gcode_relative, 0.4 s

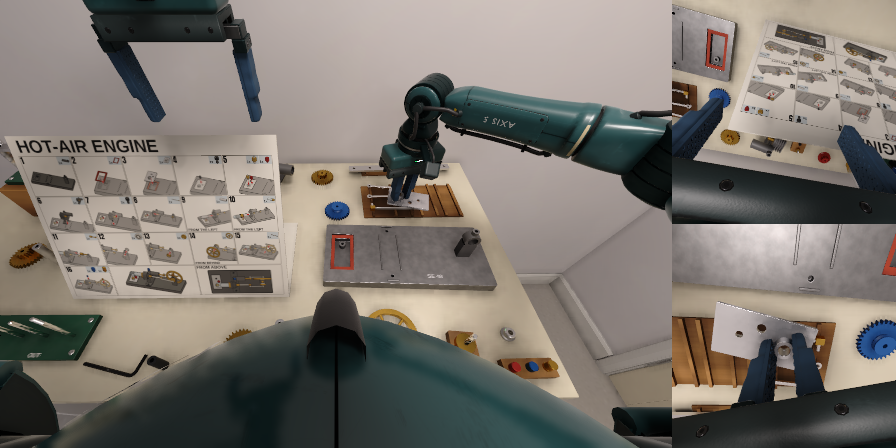R 523 -143 89, 2 2 -100, -29 96 1, 17. L 410 159 335, 0 0 -100, 0 100 0, 110. Base. Head 0 50. Camera 106 0 482, 64 0 -77, 0 -100 0

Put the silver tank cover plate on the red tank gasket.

T1 G91 G1 X-48.5 Y51.0 Z-1.6 A-0.5 B-1.2 C31.8 S0.4
